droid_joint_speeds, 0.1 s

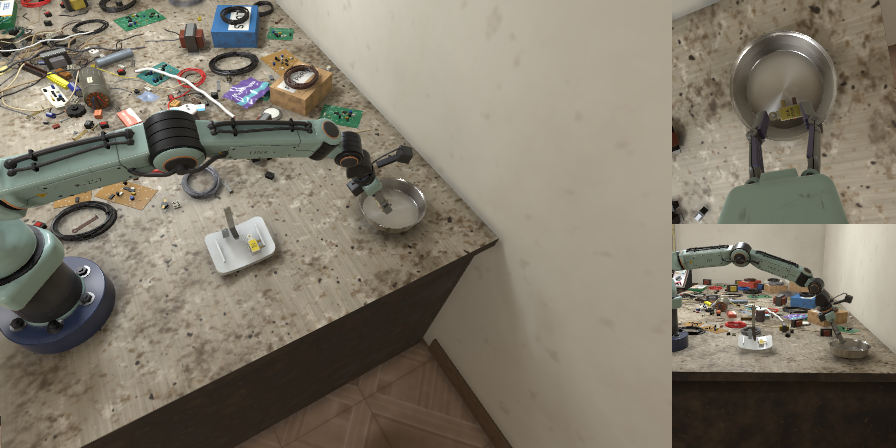R joints 60 74 21 44 16 33 -26, 386 -499 68, 33 -33 -88, -71 -71 -1, 41. Camera -155 -532 681, 59 13 -80, 28 -96 5

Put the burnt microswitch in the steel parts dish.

[0.00, 0.00, 0.00, 0.00, 0.00, 0.00, 0.00, 0.65]
